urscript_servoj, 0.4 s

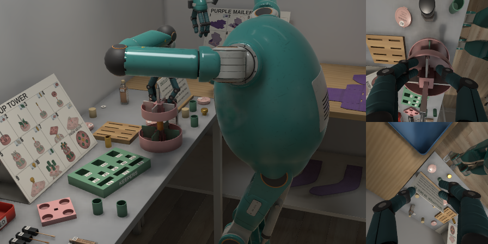R joints 98 100 -60 123 116 -100 -87, 338 -330 307, -1 0 -100, -72 69 1, 46, tips 0 -32 145, 12 31 147, -12 31 147. L joints 98 44 -72 124 -90 94 -80, 343 58 162, 7 8 -99, -100 0 -7, 35, tips 0 27 145, 12 -25 146, -12 -26 147. Torso joints 467. Base. Camera -414 1702 914, 35 -84 -42, -93 -37 -4
servoj([1.7018, 1.7495, -1.0508, 2.1382, 2.0285, -1.7404, -1.5252]) # right
rq_move(162) # right
set_thumb([0.000, -0.032, 0.145]) # right
set_index([0.012, 0.031, 0.147]) # right
set_middle([-0.012, 0.031, 0.147]) # right
servoj([1.7074, 0.7699, -1.2559, 2.1561, -1.5656, 1.6464, -1.3951]) # left
rq_move(185) # left
set_thumb([0.000, 0.027, 0.145]) # left
set_index([0.012, -0.025, 0.146]) # left
set_middle([-0.012, -0.026, 0.147]) # left
set_torso([0.467])
set_base([0.000, 0.000, 0.0000])

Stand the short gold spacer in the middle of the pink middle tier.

servoj([1.7123, 0.7715, -1.2512, 2.1556, -1.5579, 1.6497, -1.3957]) # left
rq_move(182) # left
set_index([0.012, -0.026, 0.146]) # left
set_middle([-0.012, -0.026, 0.146]) # left
